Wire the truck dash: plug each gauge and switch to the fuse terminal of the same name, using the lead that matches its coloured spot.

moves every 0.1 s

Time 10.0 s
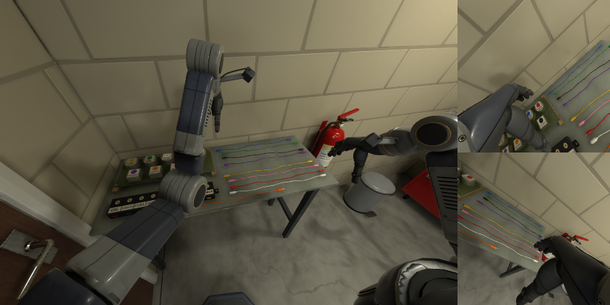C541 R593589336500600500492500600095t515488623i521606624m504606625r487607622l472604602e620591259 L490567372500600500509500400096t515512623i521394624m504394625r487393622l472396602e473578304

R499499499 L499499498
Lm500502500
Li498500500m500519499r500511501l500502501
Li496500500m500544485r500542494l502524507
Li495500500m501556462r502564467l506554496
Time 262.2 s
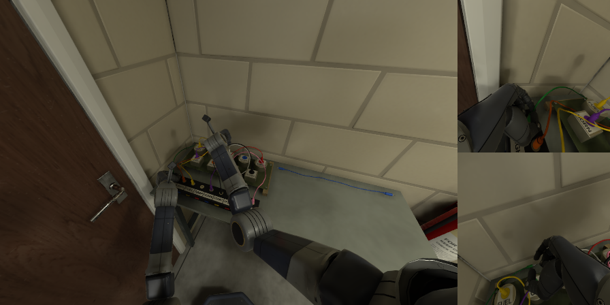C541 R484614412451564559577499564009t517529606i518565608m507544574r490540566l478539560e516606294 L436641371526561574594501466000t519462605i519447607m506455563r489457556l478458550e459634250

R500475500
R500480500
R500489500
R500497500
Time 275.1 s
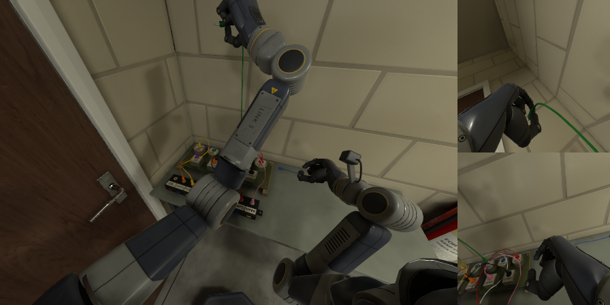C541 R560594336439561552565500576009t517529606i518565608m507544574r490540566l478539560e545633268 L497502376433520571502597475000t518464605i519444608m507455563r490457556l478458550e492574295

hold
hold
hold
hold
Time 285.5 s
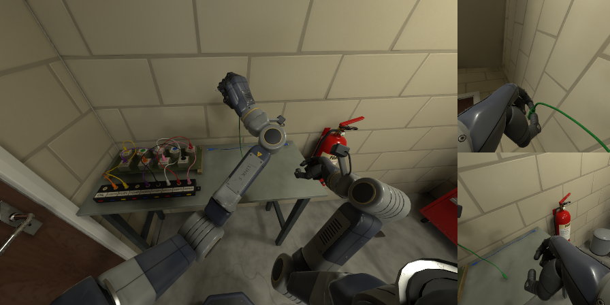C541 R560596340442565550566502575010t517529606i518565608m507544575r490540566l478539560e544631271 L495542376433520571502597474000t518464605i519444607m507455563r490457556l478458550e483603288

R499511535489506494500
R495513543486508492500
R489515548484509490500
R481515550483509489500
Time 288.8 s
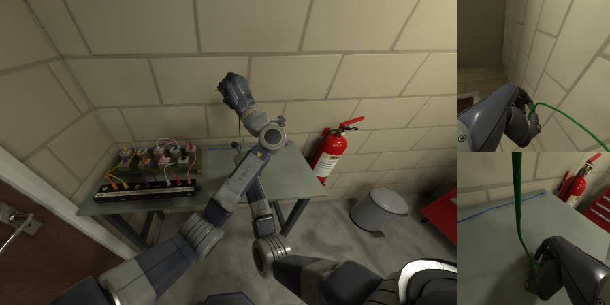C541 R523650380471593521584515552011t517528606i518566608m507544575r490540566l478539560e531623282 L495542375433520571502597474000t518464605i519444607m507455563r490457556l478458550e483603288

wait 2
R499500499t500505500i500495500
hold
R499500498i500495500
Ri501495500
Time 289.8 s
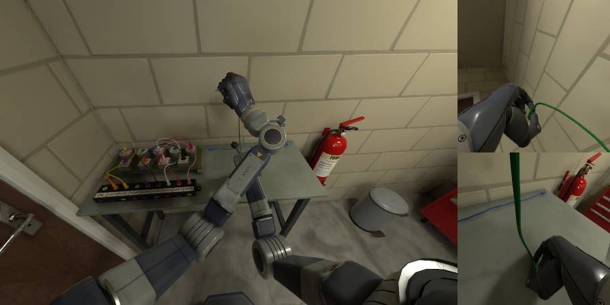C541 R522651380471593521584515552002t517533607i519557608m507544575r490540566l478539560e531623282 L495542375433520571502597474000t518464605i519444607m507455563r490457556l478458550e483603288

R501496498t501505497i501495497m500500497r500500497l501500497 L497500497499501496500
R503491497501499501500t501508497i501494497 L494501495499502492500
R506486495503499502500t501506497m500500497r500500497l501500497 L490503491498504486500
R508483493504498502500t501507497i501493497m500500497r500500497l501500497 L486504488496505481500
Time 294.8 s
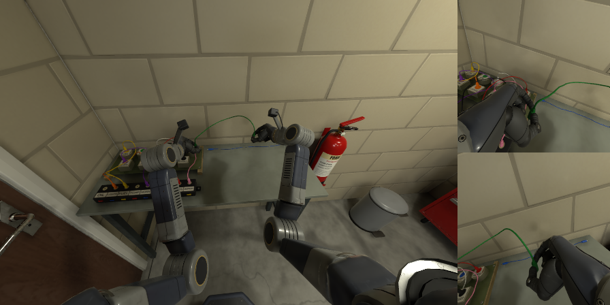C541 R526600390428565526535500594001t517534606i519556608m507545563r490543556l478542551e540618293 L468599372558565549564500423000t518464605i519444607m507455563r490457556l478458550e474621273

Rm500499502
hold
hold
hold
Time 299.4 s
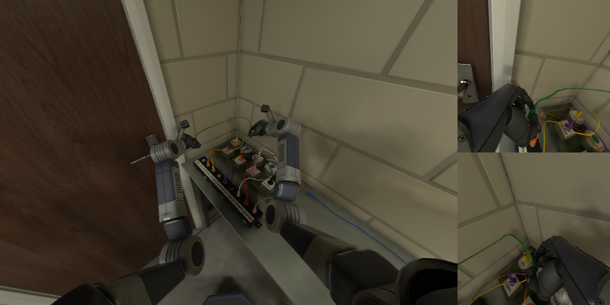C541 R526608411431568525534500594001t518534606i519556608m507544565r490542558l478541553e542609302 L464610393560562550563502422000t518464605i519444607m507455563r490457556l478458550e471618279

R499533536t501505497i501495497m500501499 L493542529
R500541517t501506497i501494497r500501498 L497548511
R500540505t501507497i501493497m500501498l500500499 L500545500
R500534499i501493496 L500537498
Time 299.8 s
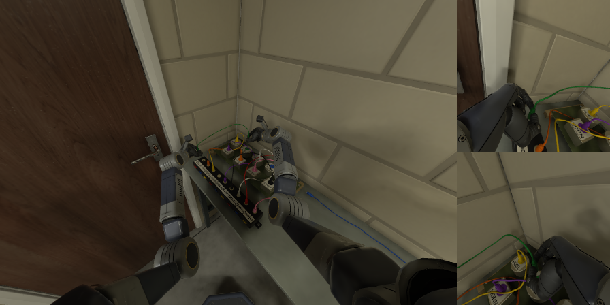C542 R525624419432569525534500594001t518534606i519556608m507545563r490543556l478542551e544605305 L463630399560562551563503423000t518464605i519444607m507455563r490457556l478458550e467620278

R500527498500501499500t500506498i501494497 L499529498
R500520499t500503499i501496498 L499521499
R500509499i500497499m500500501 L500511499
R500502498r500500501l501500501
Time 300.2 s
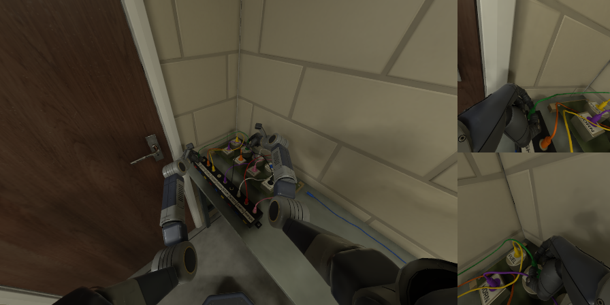C542 R526632419432569526535500594001t518534606i518557608m507545563r490543556l478541551e544607303 L463638399560562551564503423000t518464605i519444607m507455563r490457556l478458550e466622276

Ri501496498m500499502
hold
hold
hold
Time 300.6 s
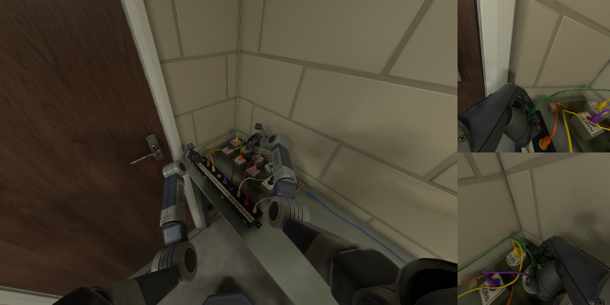C542 R526632419433569526535500594001t518534606i519556608m507544565r490543557l479541552e544607303 L463638399560562551564503423000t518464605i519444607m507455563r490457556l478458550e466622276

hold
hold
R500502499502500500500 L500501500
R500504499503500499500 L501504501500500499500
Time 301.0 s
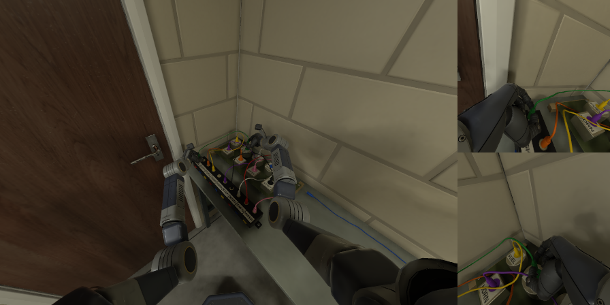C541 R526633419433569527535498594001t518534606i519556608m507544565r490543557l479541552e544608303 L463638399560562551564503423000t518464605i519444607m507455563r490457556l478458550e466622276

R499506498502500499500 L503503502
R499504499 L506502503
R500503499 L508500504
R500502499 L508500505
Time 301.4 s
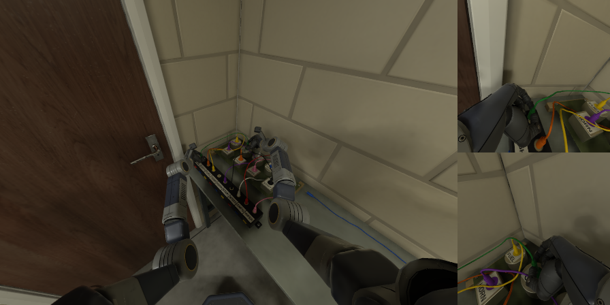C542 R526635419433569528535497594001t518534606i519556608m507544565r490543557l479541552e544608302 L466639401560561551564502423000t518464605i519444607m507455563r490457556l478458550e466621277

R500502498 L505499504
L503499502
L501500500
R500501499t500505498i501495498 L500501499
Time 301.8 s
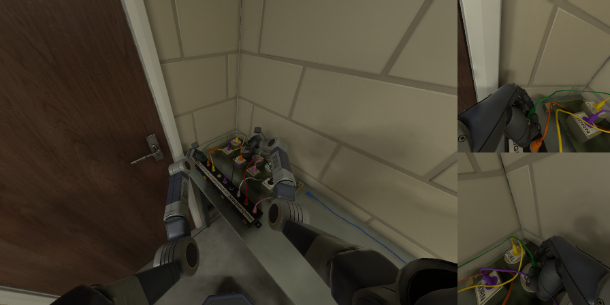C541 R526635419433569528535497594001t518534606i519556608m507544565r490543557l479541552e544609302 L467640403560561551564502423000t518464605i519444607m507455563r490457556l478458550e467620279

Ri501494498m500500499
Rt500506497i501493497m500501499r499500499l500500499 L499501499
Rt500507497 L500502499
Rt500508497i501492496m500501499 L500503499
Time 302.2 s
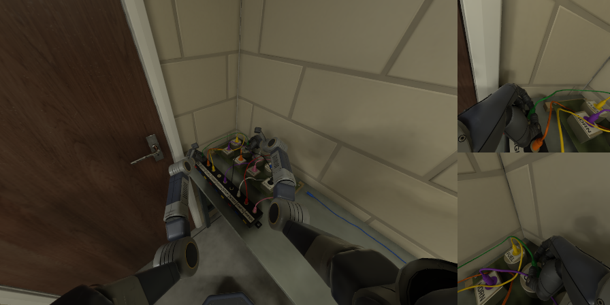C541 R526635420433569528535497594001t518534606i519556608m507545564r490543557l478541551e544609303 L467641403560561551564502423000t518464605i519444607m507455563r490457556l478458550e467620279

Rt500508496 L500502499
L499501499
Rr500501499 L500501499
hold
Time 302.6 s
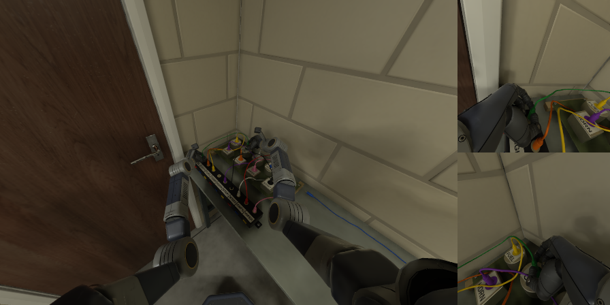C541 R526635420433569528535497594001t518534606i519556608m507545563r490543556l478541551e544609303 L467641403560561551564502423000t518464605i519444607m507455563r490457556l478458550e466620279

hold
R499501498t501510496i502490495 L500501499500500501500t502486494i504516488
R499502498t501514493i502487492 L500502499499500501500t502487495
R499503499i502486492 L500503499499500501500t502488495i504515489
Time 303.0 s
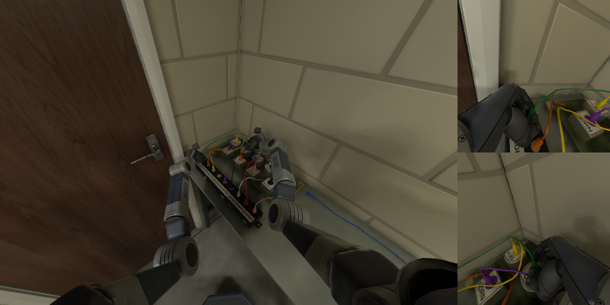C541 R526636420433569528535497594001t518535606i521555608m507545563r490543556l478541551e544609303 L467641403559562551564503423000t518464606i519444607m507455563r490457556l478458550e467620279

R499503499t501515493 L500503499499500501500i503514489
R500504499i501487492 L500504499498500501500t501489496i503514490
R500505499 L500504499498500502500
R500505499 L500505499
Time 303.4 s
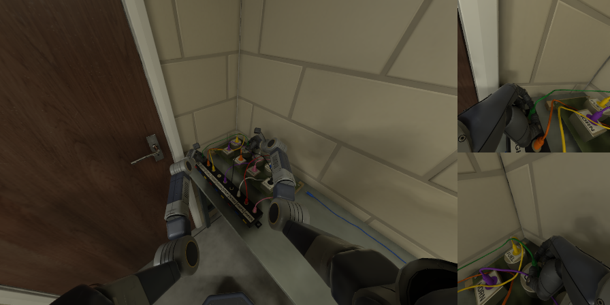C541 R526636420433569528535496593000t518535606i519555608m507545563r490543556l478541551e544609303 L467642403558564550564503423000t519465606i519445607m507455563r490457556l478458550e467620280

R500506498 L501505499499500501500
L500505499
hold
hold
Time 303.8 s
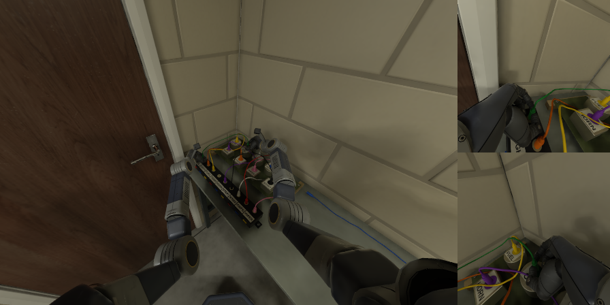C541 R526637420433569528535496593000t518535606i519555608m507545563r490543556l478541551e544609303 L467643403557565550564503423000t519465606i519445607m507455563r490457556l478458550e467620280

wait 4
R500504498 L500503499
R499505498 L500504499
L500505499t500489495i502513491
R500506498 L500506499
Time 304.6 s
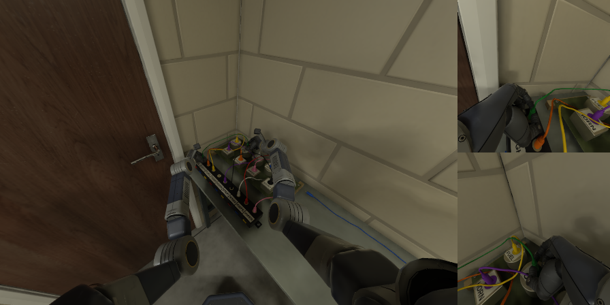C541 R525637420433569528535496593000t518535606i519556608m507545563r490543556l478541551e544609303 L467643403557565550564503423000t519465606i519445607m507455563r490457556l478458550e467620280

hold
hold
hold
R500503498t501513493i503488492m500499500r500500501 L500502499t500494498i501507496
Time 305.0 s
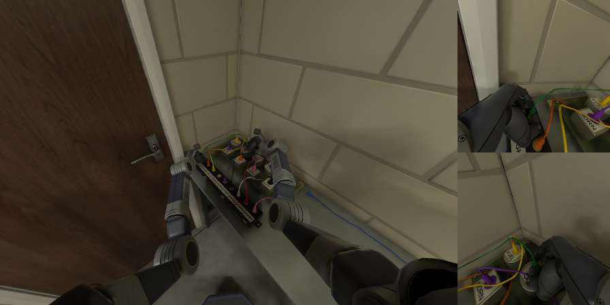C541 R526637420433569528535496593000t518535606i519555608m507545563r490543556l478541551e544608303 L467643403557565550564503423000t519465605i520445607m507455563r490457556l478458550e467620280

R500499498500500500500t500507497i501495496m500499504r500499502l501498502 L500499499500500500500t500500501i500501500
R500495499500500502500t500499500i500504499m499500507r500499505l501498505 L500496499500500499500t500501500i500499500
R501491499500500503500t499496501i499507500m499499509r500498505l501498508 L499492498t500503501i500497500
R501488499500500504500t500496501i499506500m500499507r500499504l500499506 L499489498501500498500t500503499i500498499
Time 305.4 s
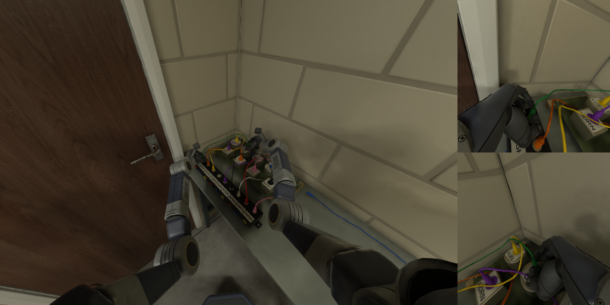C542 R526635419432567528535497593003t517533606i518559608m506544570r490542560l479539556e544609302 L467642402558565550564502423003t519467606i520442607m507455563r490457556l478458550e467620279

R501488498500500504500t500497500 L499488498501500498500i500498499
R501490498500499504500i500501500m500500502r500500502l500500502 L499490498500500498500t500500499i499497500m500501503r500501502l500501501
R501491499500499503500t500500499r500500502 L499490499t499499501m500502507r500502506l501502505
R500495499500500502500t500501500r500500502 Li499497501m500502507r500502506l500502504
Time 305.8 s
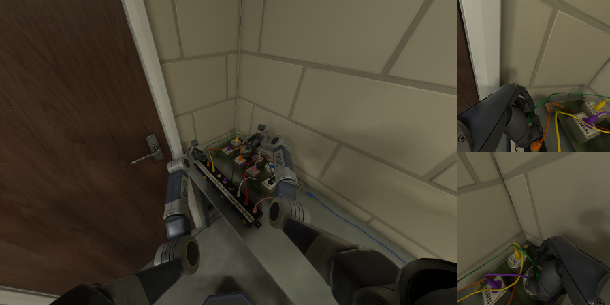C541 R526631420428563527535500594007t517531606i518563608m506543574r490541563l478539560e545608303 L466637402560563550564501423006t519468606i519439607m507456566r490459558l478459552e467619279

R500498498r500500502 Lt499500501i499498501m500501507r500502504l501502506
Li499499501m500500505r500500504
Rr500499501 Lr500500504l501500504
Rr500499501 Ll500500502
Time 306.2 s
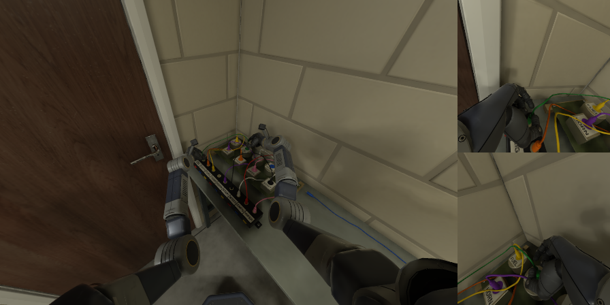C542 R526631419427563527535500594006t517531606i518563608m506543574r490541565l478539560e544608303 L466637402560563550564501423006t518468607i518438608m507457573r490460564l479461558e467619280

Ll500500502
Rt500504500i500496500 Lt499495500i500504500r500500501
R500500500i500495500 L499499498i500505500
Rt500504500i501495500 L499500498i500505500
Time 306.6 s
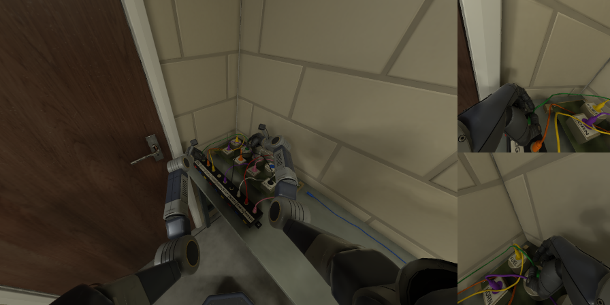C542 R526631420427563527535500594001t517535607i518560608m506543574r490540566l478539560e545608303 L466637402560563550564501423000t517464607i518441608m507457574r490460566l479461560e467619279

Ri501495500 Lt500498500i500505500
R500500499i501495500 L499500499i501505500
Rt500502500i500495500 L499500499i501505500
R500501498t500502500i500495500 L500501499t500498500i501505499
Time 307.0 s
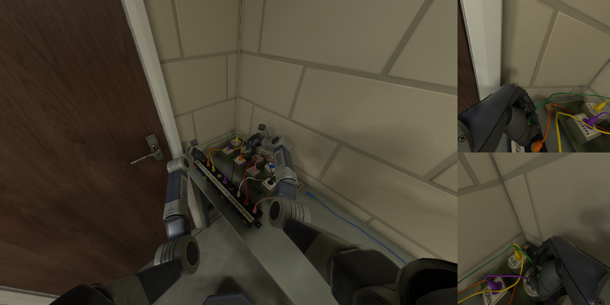C541 R526631420427563527535500594000t518536607i519554608m506543574r490540566l478539560e545608303 L466637402560563550564501423000t517463607i519447608m507457574r490460566l479461560e467619279

R500503498t500503500i501495499 L500502499t500497500i500505499
R500505498t500498500i501495499 L501505498t500496499i500505498
R499508498t500502498i501496498l500500499 L501508498t500499499i500502499
R499511498t500506497i501494496m500500497r500500497l501500497 L501511499t500495497i501505497m500500499r500500499l500500499
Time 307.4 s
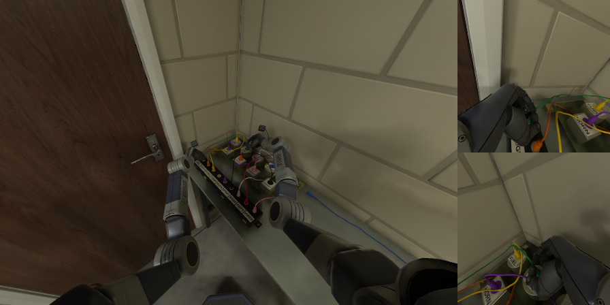C541 R526632420427562528535499594000t519536606i520552608m506544574r490540566l478539560e545608304 L466638403560562551564501423000t518463606i519448608m507457574r490460566l479461560e467620280

R499514498t500510496i501492495 L500514499t501492496i502508495m500500497r500500497l501500497
R499516498i501492495m500500497r500500497 L501517499498501500500
R499518498t499508497m500500497r500500497l501501497 L501519499m500500497r500500497
R499520499m500500497 L501520500m500500497r500500497l501500497
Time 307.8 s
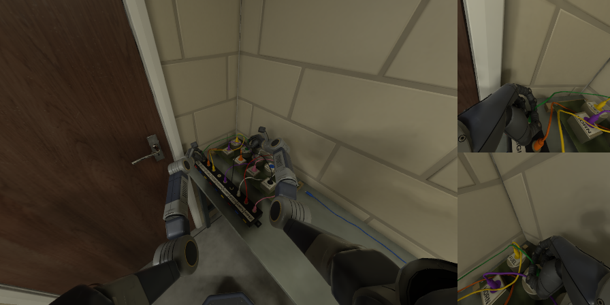C541 R526633422427562529536498593000t520538605i521552607m506544570r490540562l479539556e545608305 L466640404560562551564502423000t520461605i523449607m507457570r490460563l479461557e466620282

R499520499m500500497r500500497 Lt498493497m500500497
Rm500500497r500500497l500500498 Lm500500497r500500497
Lm500500497r500500497l500500498
Rm500500497r500501497l500500498
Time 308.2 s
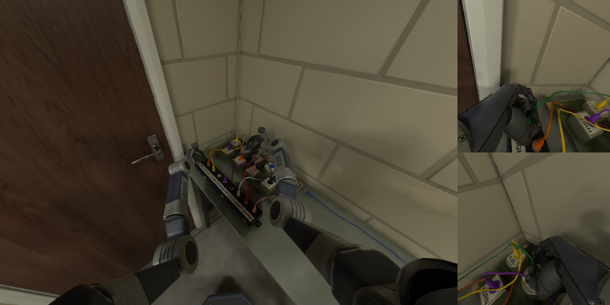C541 R526634422427562529536498593000t520538605i521552607m506544566r490540559l479540553e545608306 L466640404560562551564502423000t520461605i523449607m507457566r491460559l479461554e466620282

Lm500500497r500499497l500499498
hold
Rm500501498r500501499l500501499
R498518498 Lm500499498r499499499l500499499
R498519498
R498520498r499501499l500501499
R499521498 Lm500499500r500498499l500499499
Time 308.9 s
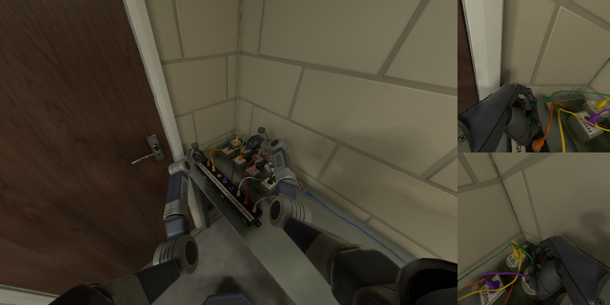C541 R526634422427562529536498593000t520538605i521552607m506545563r490542557l478541552e545608306 L466640404560562551564502423000t520461605i523449607m507456563r490459557l479459552e466620282

hold
hold
hold
R499510498499500500500t498506498i500493497m500500501l500500501
R500500498t498501500i499499499m500499505r500499504l501498502
